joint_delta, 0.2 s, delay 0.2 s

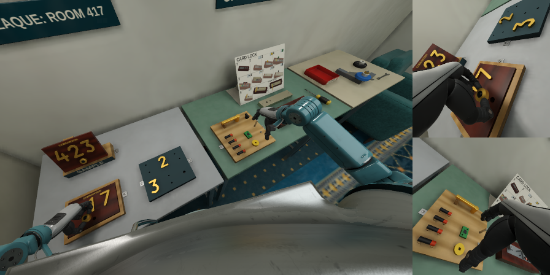R joints -1 49 -3 120 35 -71 26, 412 -355 189, 0 0 -100, 100 0 0, 96, tips 15 -12 123, 21 106 124, 4 106 125. L joints -45 49 14 111 58 -31 -16, 253 417 58, -1 -1 -100, -96 28 0, 13, tips 17 -27 107, 18 -65 108, 7 -44 65. Torso joints 480. Base. Camera 93 -18 676, 55 -14 -82, -25 -97 0

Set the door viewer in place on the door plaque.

L506495496494501499493497t500499499i501505498m500500500 B500500500
